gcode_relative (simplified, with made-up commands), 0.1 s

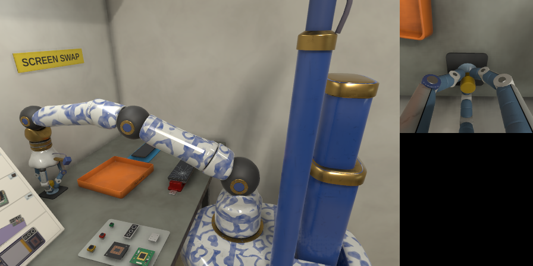R 699 48 26, 4 0 -100, 51 86 2, 10, tips 0 -11 147, 12 8 147, -12 7 147. Base. Camera 18 598 505, 24 -90 -38, -97 -25 -1

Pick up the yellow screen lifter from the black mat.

G91 G1 X0.1 Y0.0 Z4.9 A0.2 B-0.5 C0.0 S0.0
M100 (thumb) 0.0 1.2 -0.8
